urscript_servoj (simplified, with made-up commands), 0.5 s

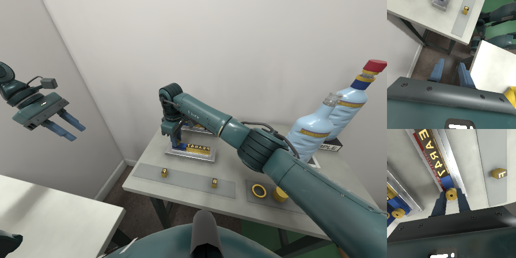R joints 72 -14 -64 48 -123 99 164, 515 101 823, 0 -1 -100, -95 32 0, 25. L joints 48 72 -29 87 107 -103 105, 425 406 935, 1 -50 -86, -100 0 -1, 36. Torso joints 302. Base. Camera 114 5 1239, 76 5 -65, 6 -100 0
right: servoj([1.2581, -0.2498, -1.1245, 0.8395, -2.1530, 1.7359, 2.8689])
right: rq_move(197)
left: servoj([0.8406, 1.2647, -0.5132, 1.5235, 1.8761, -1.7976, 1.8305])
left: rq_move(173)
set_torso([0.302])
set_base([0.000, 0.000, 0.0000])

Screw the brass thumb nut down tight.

right: servoj([1.2955, -0.2309, -1.2160, 0.8536, -2.0537, 1.6977, 2.0918])
right: rq_move(162)
set_base([0.000, 0.000, 0.0002])
